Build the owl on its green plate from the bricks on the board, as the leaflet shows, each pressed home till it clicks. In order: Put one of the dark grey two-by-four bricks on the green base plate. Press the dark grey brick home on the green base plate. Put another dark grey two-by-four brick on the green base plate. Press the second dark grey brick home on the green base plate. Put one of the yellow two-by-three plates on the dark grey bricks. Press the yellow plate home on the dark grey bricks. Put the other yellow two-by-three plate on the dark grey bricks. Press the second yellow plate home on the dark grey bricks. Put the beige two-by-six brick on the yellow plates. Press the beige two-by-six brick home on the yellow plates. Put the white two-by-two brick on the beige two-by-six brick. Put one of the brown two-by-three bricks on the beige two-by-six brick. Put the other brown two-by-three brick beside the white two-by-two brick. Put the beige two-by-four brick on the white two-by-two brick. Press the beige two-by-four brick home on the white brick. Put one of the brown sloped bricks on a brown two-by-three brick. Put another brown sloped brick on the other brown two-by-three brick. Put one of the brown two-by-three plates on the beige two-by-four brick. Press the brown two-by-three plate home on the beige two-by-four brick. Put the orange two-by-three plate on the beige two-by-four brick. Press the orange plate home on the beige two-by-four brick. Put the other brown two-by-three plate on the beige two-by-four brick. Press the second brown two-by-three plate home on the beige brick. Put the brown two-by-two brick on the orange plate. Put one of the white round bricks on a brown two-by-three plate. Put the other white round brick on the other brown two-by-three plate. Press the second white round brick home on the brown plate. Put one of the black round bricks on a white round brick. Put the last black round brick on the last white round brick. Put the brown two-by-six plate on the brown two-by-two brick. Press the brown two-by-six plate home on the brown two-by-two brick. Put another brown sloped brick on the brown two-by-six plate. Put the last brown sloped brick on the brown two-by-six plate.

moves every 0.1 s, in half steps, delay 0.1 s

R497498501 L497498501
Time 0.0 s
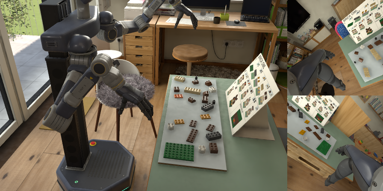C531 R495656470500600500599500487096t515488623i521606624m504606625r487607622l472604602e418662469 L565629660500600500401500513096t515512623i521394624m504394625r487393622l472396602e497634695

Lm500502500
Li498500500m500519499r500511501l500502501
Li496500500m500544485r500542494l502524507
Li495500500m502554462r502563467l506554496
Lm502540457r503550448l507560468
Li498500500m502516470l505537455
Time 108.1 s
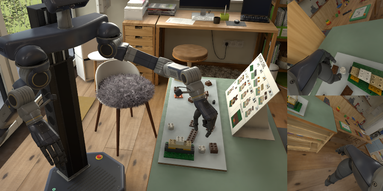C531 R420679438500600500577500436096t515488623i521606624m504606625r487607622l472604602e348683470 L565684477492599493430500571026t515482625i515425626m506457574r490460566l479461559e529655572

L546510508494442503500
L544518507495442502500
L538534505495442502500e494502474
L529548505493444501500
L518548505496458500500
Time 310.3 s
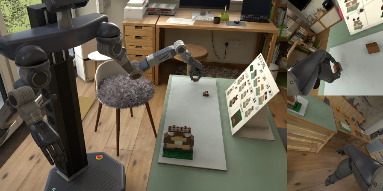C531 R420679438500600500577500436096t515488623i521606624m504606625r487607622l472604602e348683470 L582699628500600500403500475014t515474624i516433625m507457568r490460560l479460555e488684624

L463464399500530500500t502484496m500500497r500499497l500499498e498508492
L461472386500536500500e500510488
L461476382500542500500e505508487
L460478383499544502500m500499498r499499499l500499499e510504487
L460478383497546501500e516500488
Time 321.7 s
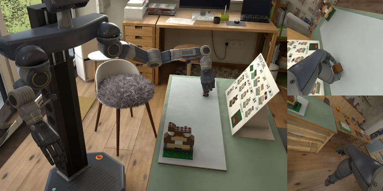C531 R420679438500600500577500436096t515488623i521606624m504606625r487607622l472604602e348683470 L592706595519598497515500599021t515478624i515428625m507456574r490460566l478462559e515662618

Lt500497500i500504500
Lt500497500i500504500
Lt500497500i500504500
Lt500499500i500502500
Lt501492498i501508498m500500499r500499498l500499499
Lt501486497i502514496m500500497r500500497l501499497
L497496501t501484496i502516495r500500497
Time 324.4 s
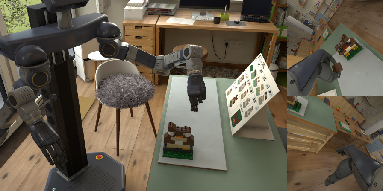C531 R420679438500600500577500436096t515488623i521606624m504606625r487607622l472604602e348683470 L557669500519598498515500599015t515474624i515433625m507455562r490457556l478459551e527659587

L459486397e506474423
L462492408e500480431
L474504435e496490450
L486512464e496500475
L493508487
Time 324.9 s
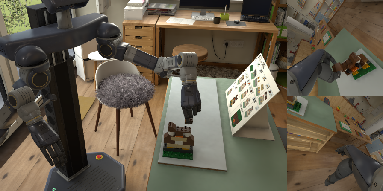C531 R420679437500600500577500436096t515488623i521606624m504606625r487607622l472604602e348683470 L548667476519598498515499599015t515474624i515433625m507455562r490457556l478459551e529653568

L498502499
L499500502
hold
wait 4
L500500504
L499500506
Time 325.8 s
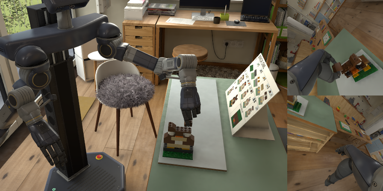C531 R420679438500600500577500436096t515488623i521606624m504606625r487607622l472604602e348683470 L548668474519598497515500599015t515474624i515433625m507455562r490457556l478459551e529653567

L500498504
hold
hold
L498510499
L498518499500498500500
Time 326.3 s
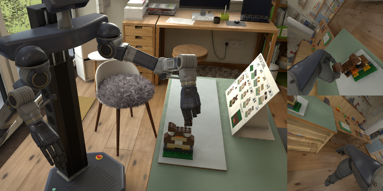C531 R420679438500600500577500436096t515488623i521606624m504606625r487607622l472604602e348683470 L548669475519598497515500599015t515474624i515433625m507455562r490457556l478459551e529653568

L500522500
L501518503
L501514503t502484495i502516495
L499510502
L499506502
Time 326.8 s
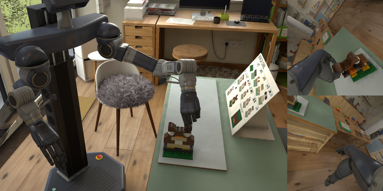C531 R420679438500600500577500436096t515488623i521606624m504606625r487607622l472604602e348683470 L548674475519598498514500599015t515474624i515433625m507455562r490457556l478459551e528657568

L499504502
hold
L499502502
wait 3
L498500503500504500500
L496498503500508500500
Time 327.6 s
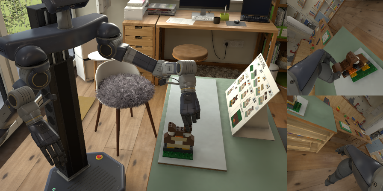C531 R420679438500600500577500436096t515488623i521606624m504606625r487607622l472604602e348683470 L548675474519598497514500599015t515474624i515434625m507455562r490457556l478459551e527657568

hold
L497500501
L496502503
L498504503
hold
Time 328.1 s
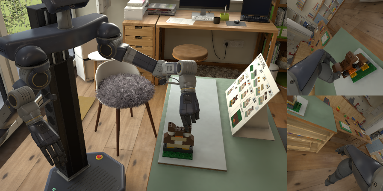C531 R420679438500600500577500436096t515488623i521606624m504606625r487607622l472604602e348683470 L548675474519598497517500598015t515474624i515433625m507455562r490457556l478459551e527657568

hold
hold
L499508502t502479495i503520494
L499512502t502478494i504521493
L499516502
L501520503
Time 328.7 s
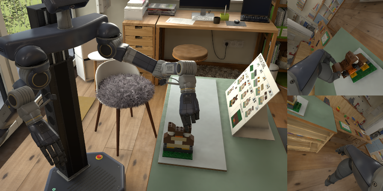C531 R420679438500600500577500436096t515488623i521606624m504606625r487607622l472604602e348683470 L548675475519598496517500598015t515474624i515433625m507455562r490457556l478459551e527658568

L502522501
L501520503
L501522503
L501520503
L499514502
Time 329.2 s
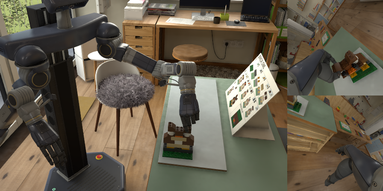C531 R420679438500600500577500436096t515488623i521606624m504606625r487607622l472604602e348683470 L548676474520598496517501599015t515474624i516434625m507455562r490457556l478459551e527659568

L499508502
L499506502
L498504503
hold
hold
L499504502t501489497i501511497
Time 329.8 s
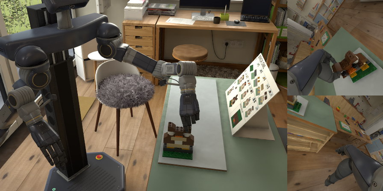C531 R420679438500600500577500436096t515488623i521606624m504606625r487607622l472604602e348683470 L548676474519598497517500599015t515474624i516434625m507455562r490457556l478459551e527658568

L499502502t500499500i500501500
Lt500501500i500498500
L499498502t500502500i500497500
L498480503t500503500i500497500
L498456508t500508500i500492500m500501503r500501502l500501501
L496434528m500502507r500504504l501503503e514466512
L496424553i500494500m500502507r500501505l501502505
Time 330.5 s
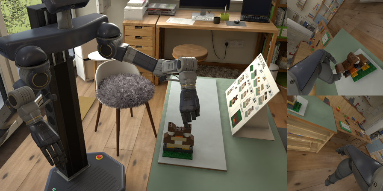C531 R420679437500600500577500436096t515488623i521606624m504606625r487607622l472604602e348683470 L548670476519598497517500598025t515481624i516426625m507456564r490458557l478459551e528656568

L493436583m499500506r500501503
L490454604m499499505r500499504
L491468610r500499503l500500502
L492478601r500499503
L492486576m500500501r500500502l500500502
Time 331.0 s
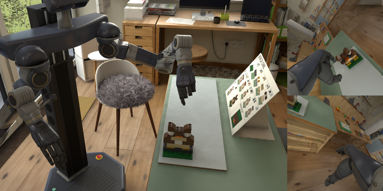C531 R420679438500600500577500436096t515488623i521606624m504606625r487607622l472604602e348683470 L546656500519598496517500599030t515484624i515422625m506456573r490458563l479461557e530654582

L495492550e497502535
L498496524r500501501l500500502
L498498508r500501501
hold
Lr500501501
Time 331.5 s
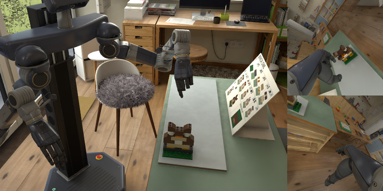C531 R420679438500600500577500436096t515488623i521606624m504606625r487607622l472604602e348683470 L545654509519598497517500598030t515484624i515422625m506456574r490459565l478461559e529655591

hold
hold
hold
hold
hold
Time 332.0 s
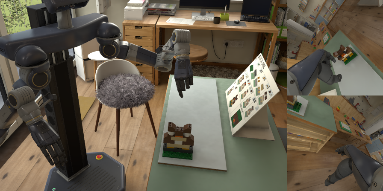C531 R420679438500600500577500436096t515488623i521606624m504606625r487607622l472604602e348683470 L545654509519598497517500598030t515484624i515422625m506456574r490460566l478461559e529655591

done
